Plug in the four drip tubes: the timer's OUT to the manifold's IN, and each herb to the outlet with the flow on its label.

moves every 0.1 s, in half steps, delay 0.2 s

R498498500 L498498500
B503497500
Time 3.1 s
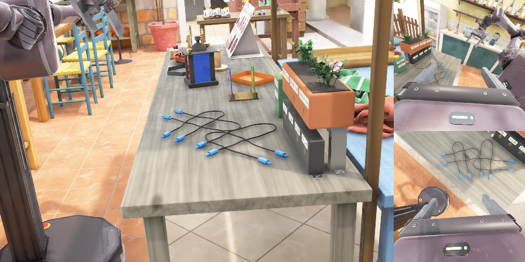C521 R431541567529590532572502430110e336498538 L439524688514519403403481482110e363547778

B509490500
B518480500
R505504495 B526470499
B533462499
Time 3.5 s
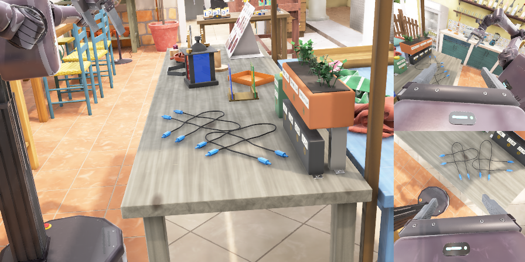C521 R435540564529590532572501430110e341497535 L443524686514519403403482482110e368547774

B537457499
L498500498 B540455499
B541454499
B539456500
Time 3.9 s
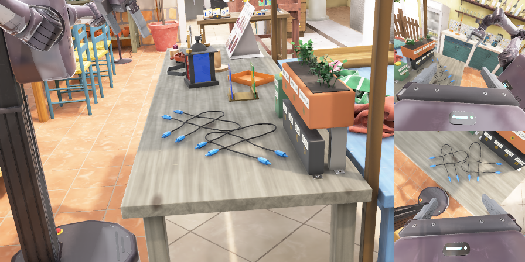C521 R455541548529590532572502430110e360498520 L464524669514520403403481483110e387547760

B535460500
B530466499
B523474499
B515483500
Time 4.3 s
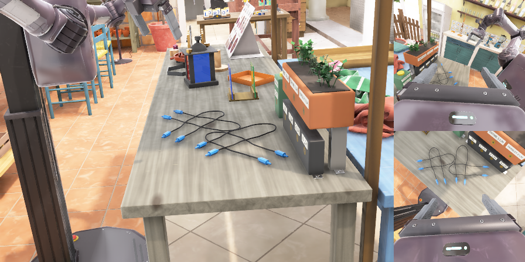C521 R475541533529590532571502430110e378498506 L483524654514520403403481483110e406547745

hold
hold
hold
hold
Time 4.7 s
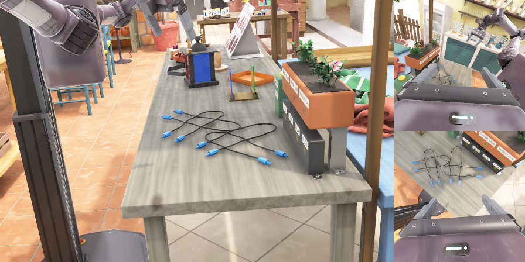C521 R479541530529590532572502430110e383498502 L487524651513520403403481483110e410547742

hold
hold
hold
hold
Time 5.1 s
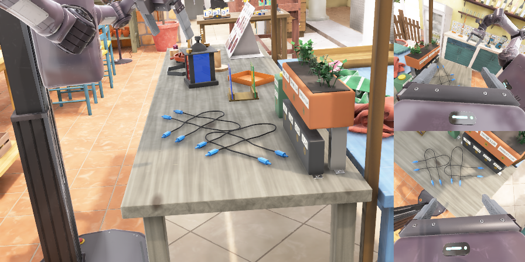C521 R478541530529590532571502430110e383498502 L487524651514519403403481483110e411547742

hold
hold
hold
hold
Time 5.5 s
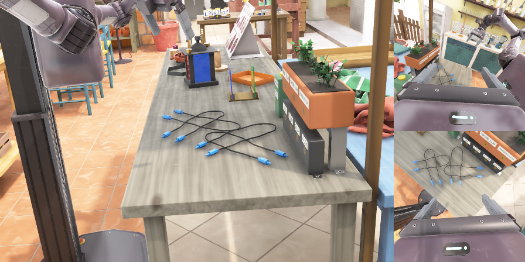C521 R478541530529590532571502430110e383498502 L487524651514519403403482483110e411547742

hold
hold
hold
R500506500508508503460
R504512499515514507460
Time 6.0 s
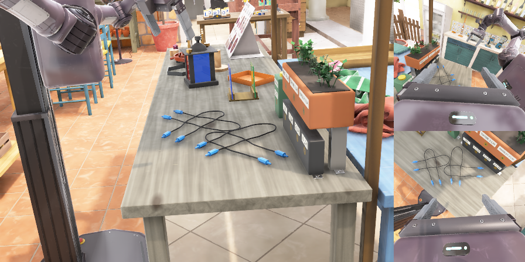C521 R478541530529590532571502430110e383498502 L487524651514519403403481483110e411547742

R509518497519518509460
R508522499522522512500
R508524501524524514460
R510526504524524516460
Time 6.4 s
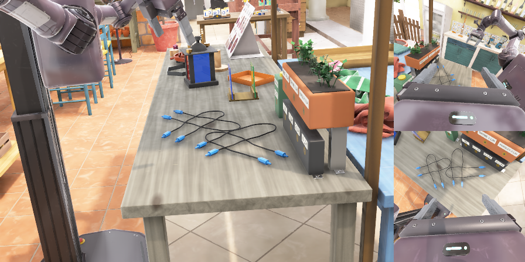C521 R480544530527588539563515423102e386502498 L487524651514519403403481483110e411547742

R511528506523524518460
R511528508521524518464
R510528510521522520500
R510528512521522520500
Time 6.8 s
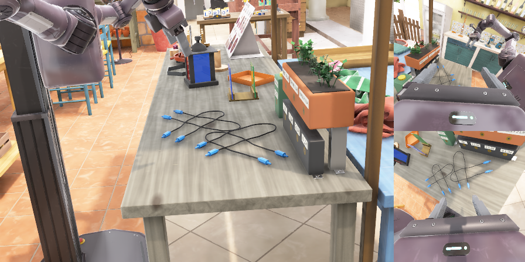C521 R483550531525583550544536418049e390509494 L487524651514519403403481483110e411547742

R510530514521522522500
R509532516520520524500
R509532518518520525500
R510532522518520527500
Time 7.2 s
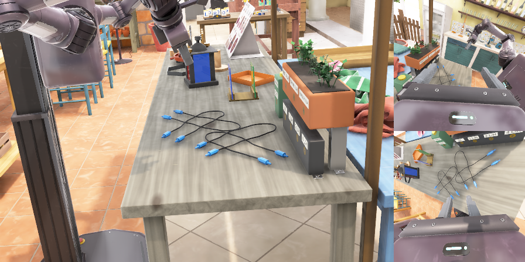C521 R486557534520578559523555420034e395514491 L487524651514519403403481483110e411547742

R510532524516518527500
R508532526516518527500
R507534528513518529500
R507534530511516530500
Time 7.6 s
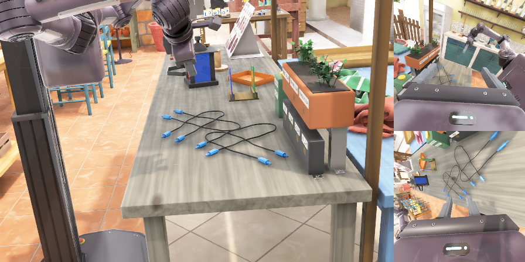C521 R489564538513573567499568426034e402519488 L487524651514519403403481483110e411547742

R507534532511514532500
R506534534511514532500
R504534535506514534500
R502532537504514533500
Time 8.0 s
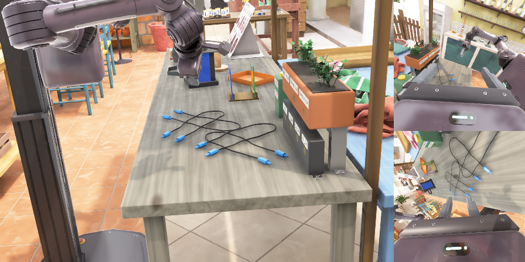C521 R490571544506569572476571434034e408523487 L487524651514519403403481483110e411547742

R501532539504514533500
R501532541502514535500
R499534540498512536500
R497534540496510536500
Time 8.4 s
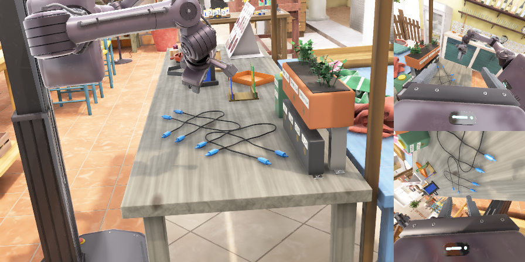C521 R492580553495566575448563442034e421531487 L487524651514519403403481483110e411547742

R495532540496510534500
R493532539494510533500
R493530537490510535500
R491530537488510534500e555534522
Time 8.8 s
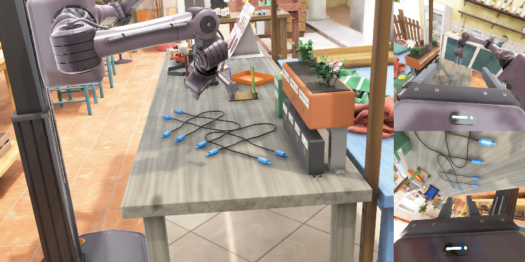C521 R492588562483565574429544445034e432540490 L487524651514520403403481483110e411547742

R492530535486510532500e551518521
R490530533484508532500e548510525
R488530532480508531500e548504527
R489528530479508529500e546492526
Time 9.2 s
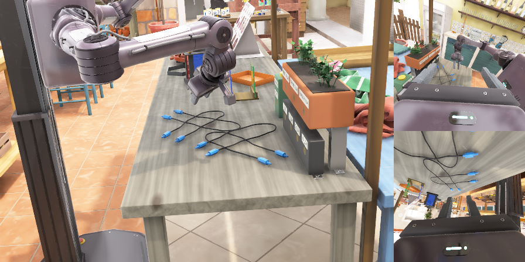C521 R491595569471565570416519448034e442545494 L487524651514519403403481483110e411547742

R489528527479510529500e546490526
R488528524477510526500e544492528
R488528520475508526500e547490533
R489526518473508524500e543488534
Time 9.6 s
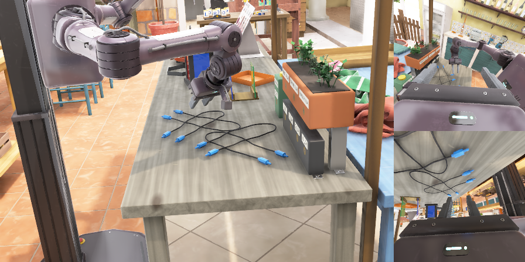C521 R489602576460568562412490453034e451543500 L487524651514519403403481483110e410547742

R489526514472510521500e541490532
R490524510470510521500e542486536
R490524508468510519500e542482538
R493522505469510517500e535482541
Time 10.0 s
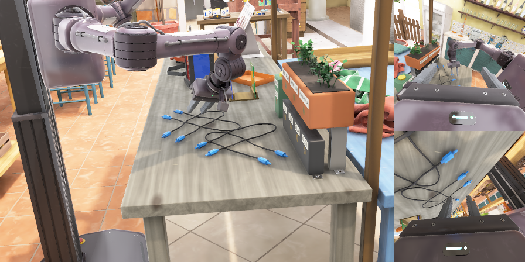C521 R487608579451571550413466464034e460540506 L487524651514519403403481483110e411547742

R494520501469510515500e536478539
R494516499467512513500e532476538
R497508495466512510500e530474540 Le504500499
R497504493466512510500e529470542
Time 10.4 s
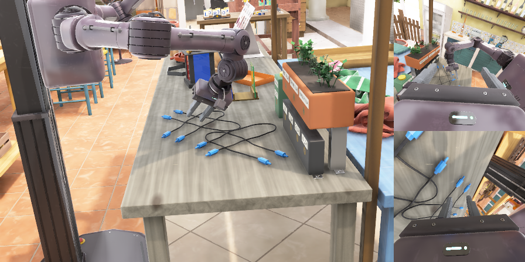C521 R486613580445575536417448482034e467535514 L487524651514519403403481483110e410546742

R502502490466512508500
R504500487464512506500
R503502484465512504500
R505502483465512502500
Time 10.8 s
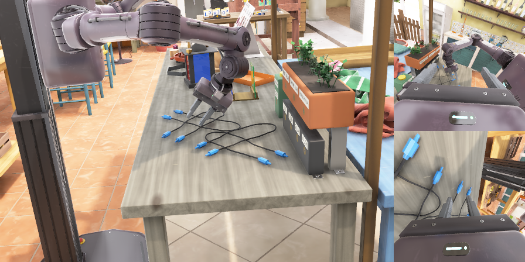C521 R486614578442579521420440505034e472529522 L487524651514519403403481483110e410547742

R507502481465514500500
R512504480466514498500e516468547
R514504478466514496500e515466553
R514504476466514496500e513470553
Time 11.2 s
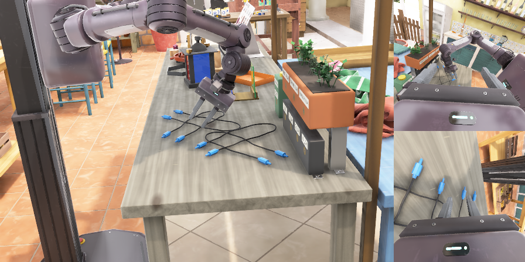C521 R488615575442582506423444529034e476522531 L487524651514519403403481483110e410547742

R515504474467514494500e513474555
R517506473467514492500e511476555
R521508471467516490500e510488548
R521508471468516488500e510496546
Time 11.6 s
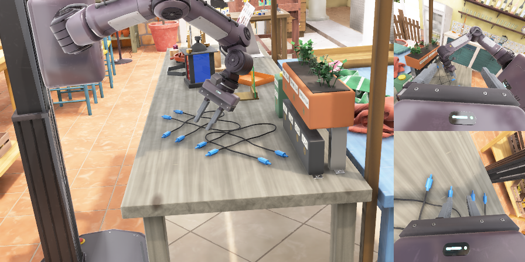C521 R492616569445583490425457551034e478516541 L487524651514519403403481483110e410547742

R521508471468514488500e508498546
R524508470470514487500
R523508472472514487500
R521510473474514487500
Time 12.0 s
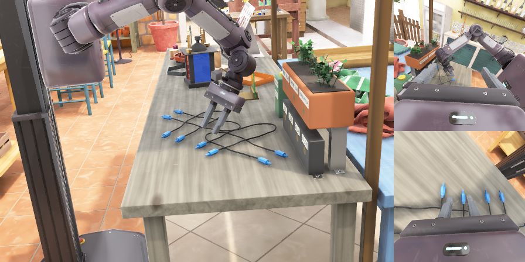C521 R497618563450583476430478568034e479515549 L487524651514519403403481483110e411547742

R518508479480512488500
R515506482484508489500
R508504489491504494500
hold
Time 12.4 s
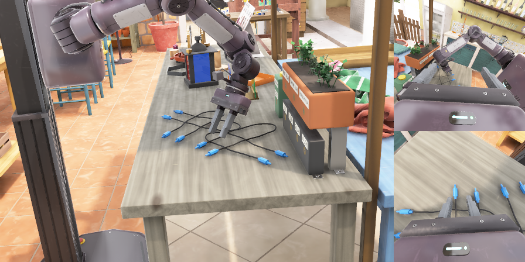C521 R502620558455582466436497577034e481518553 L487524651514519403403481483110e411547742

R496498499500500500500
R496498499
hold
hold
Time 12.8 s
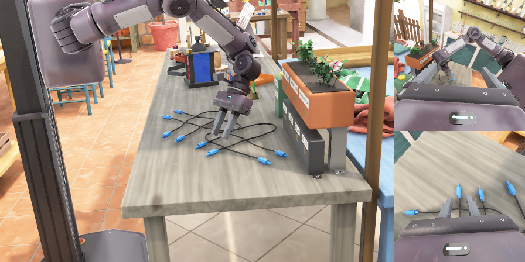C521 R503620557456582464437500578034e481518554 L487524651514519403403481483110e410547742

hold
hold
R494500497
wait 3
R493508495
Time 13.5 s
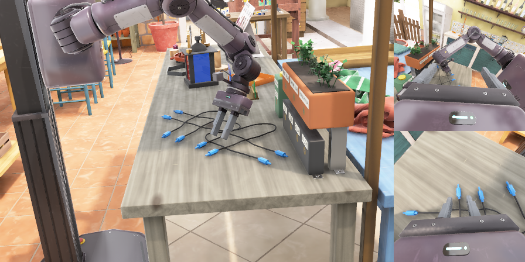C521 R503620557456582464437500577034e481518553 L487524651514519403403481483110e410547742

R486520489
R482528485
R481530482
R482526485
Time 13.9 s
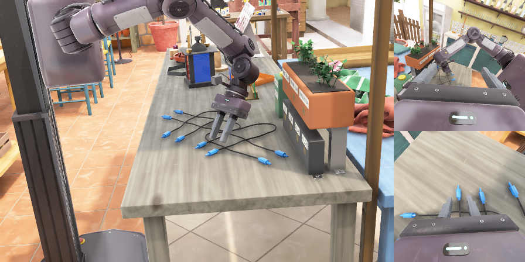C521 R501624555456582464437500578034e481520551 L487524651514519403403481483110e411547742

R484522489
R488518490
R489514492
hold
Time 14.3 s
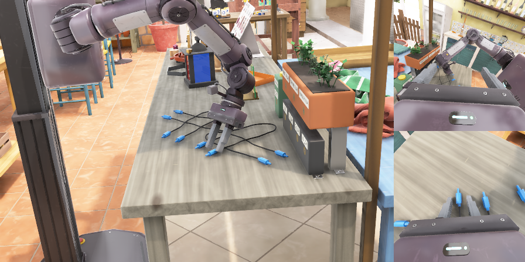C521 R498629553456582464437500577034e481522548 L487524651514519403403481483110e411547742

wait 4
R498500498500500500466
hold
hold
hold
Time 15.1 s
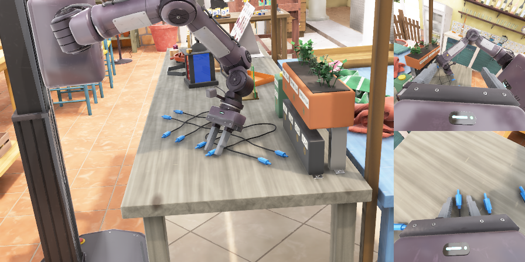C521 R497631552455582464437500578034e481523547 L487524651514519403403481483110e411547742

hold
hold
hold
hold
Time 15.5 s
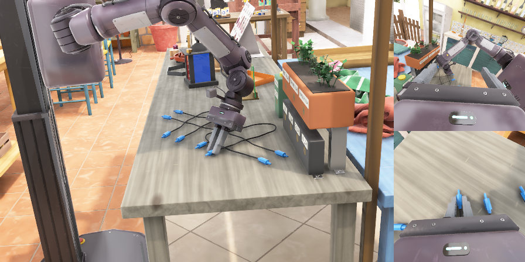C521 R497631552455582464437500578013e481523547 L487524651514519403403481483110e411547742

hold
hold
hold
hold
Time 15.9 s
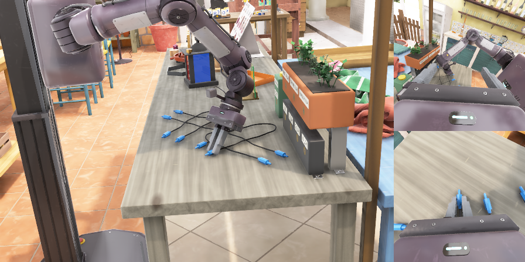C521 R497631552455582464437500578012e481523547 L487524651514519403403481483110e411547742

R498480498500494498500
R499462496502488498500
R501460494505478497500
R505468493505470495500
R510474490505466495500
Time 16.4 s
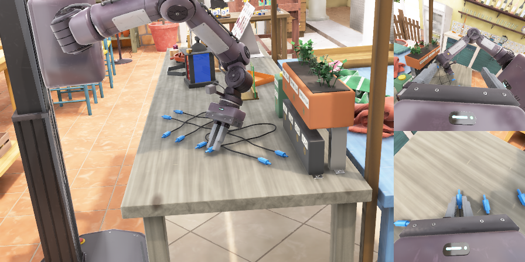C521 R497627552458583462433500575013e480520546 L487524651514519403403481483110e411547742

R515478484505464497500
R517482483507464497500
R520486481507464495500e488488474
R520490479507464495500e489494472
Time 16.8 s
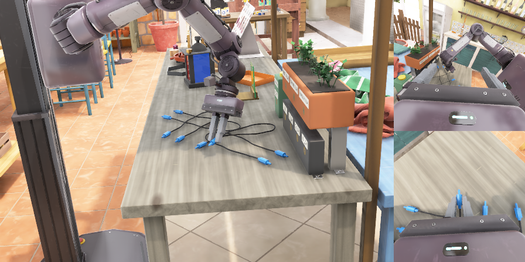C521 R500620549473586456415500553013e476511542 L487524651514519403403481483110e411547742

R520492479507464497500e490494476
R520494479504464499500e490496476
R522496479504462499500e489500472
R522498478504462499500e487502469
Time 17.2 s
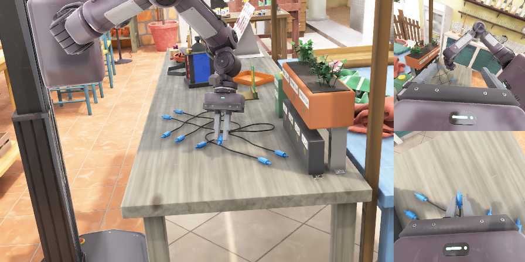C521 R505618545487588455404500527013e473509535 L487524651514519403403481483110e410547742

R520498477504464499500e487502469
R520498477504464499500e487504469
R520498479504464499500e485506469
R522498479502464500500e485510469
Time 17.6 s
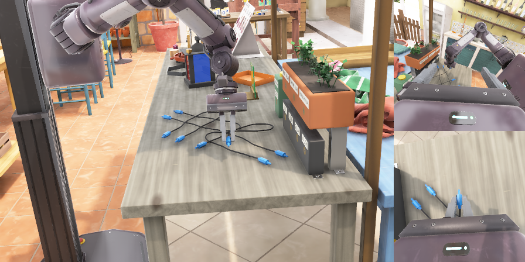C521 R510618540500590456400500499013e470509528 L487524651514519403403481483110e410547742

R522498479500462500500e484518463
R522500479500462498500e481526456
R520500479500464500500e480532454
R520498479500464500500e477534455
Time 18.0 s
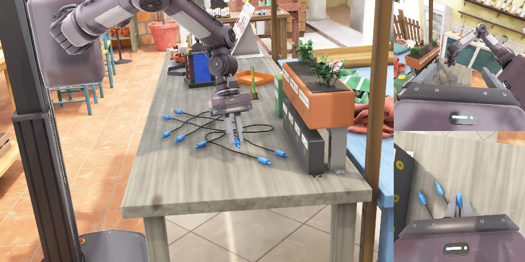C521 R516618536513591459404500471013e465513518 L487524651514519403403481483110e411547742

R520498479498462498500e473536455
R522498479498462498500e471538456
R522500479498464498500e470538460
R522500479496462497500e466536462
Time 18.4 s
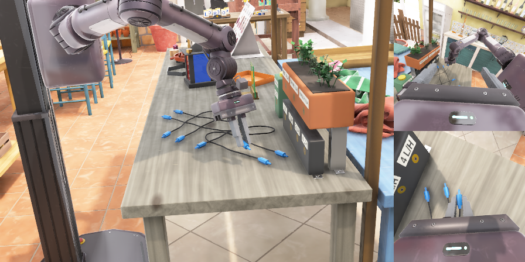C521 R521618531524590464417500445013e459521508 L487524651514519403403481483110e410547742

R522498479496462497500e467538466
R522498481497464495500e465538467
R524498482497464495500e464532471
R523500484497462493500
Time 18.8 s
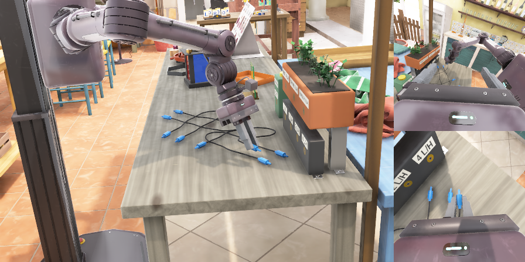C521 R525618527533589470433500426013e453527501 L487524651514519403403481483110e411547742

R525500484497462493500
R525500486497462493500
R526500488497462493500
R526500490497464491500
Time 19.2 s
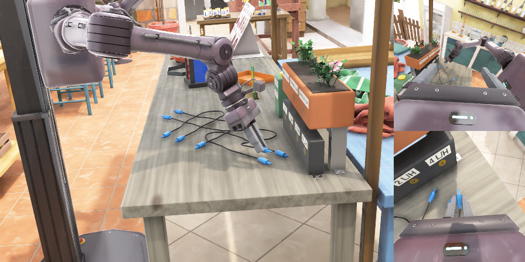C521 R531618523544587478456500410013e444532495 L487524651514519403403481483110e411547742

R526500490499464492500
R524500492499466492500
R523502496499470494500
R527502499499480496500
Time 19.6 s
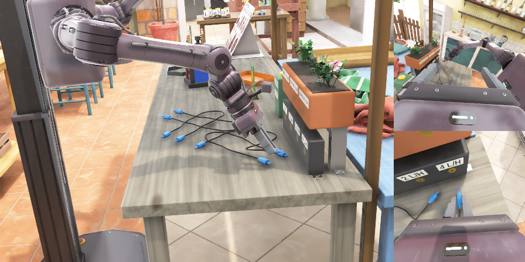C521 R538619520554584492485501401013e437535492 L487524651514519403403481483110e411547742

R528502501499488496500
R516500501
R504498503500498500500
hold
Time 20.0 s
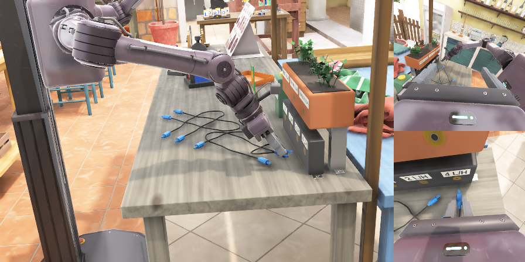C521 R544620520558582499499500400013e439535492 L487524651514519403403481483110e411547742

hold
R496498499
hold
hold
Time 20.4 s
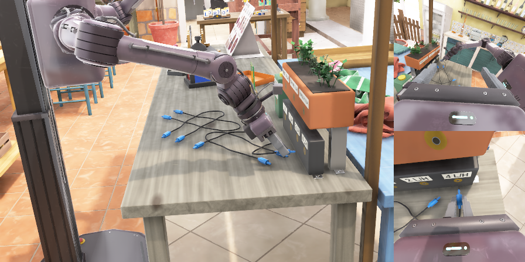C521 R544620520557582500499500400013e439535493 L487524651514519403403481483110e411547742

hold
hold
hold
R498496502
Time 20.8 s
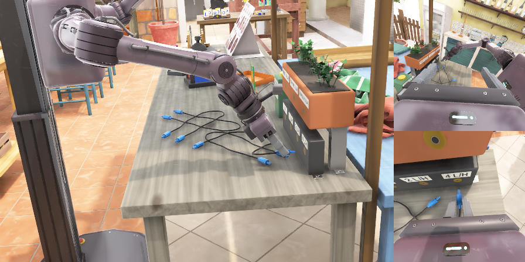C521 R544620520557582500499500400013e439535492 L487524651514519403403481483110e411547742

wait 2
R498498502
hold
R500498502
R514498502500498500500
R526498503500496500500
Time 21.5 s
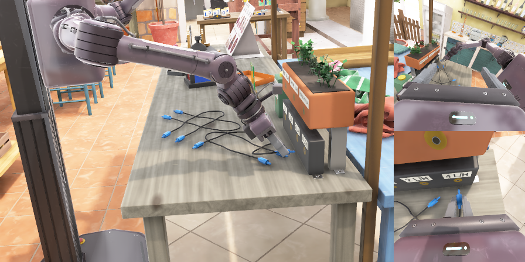C521 R544620520557582500499500400013e439535493 L487524651514519403403481483110e411547742

R526498503500496500500
R518496501
R514496500
R514496500
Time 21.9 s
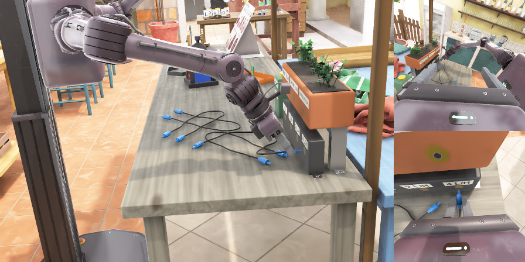C521 R550620520557582501501500400013e443534495 L487524651514519403403481483110e411547742

R518496501
R526496503
R532494502
R536494502
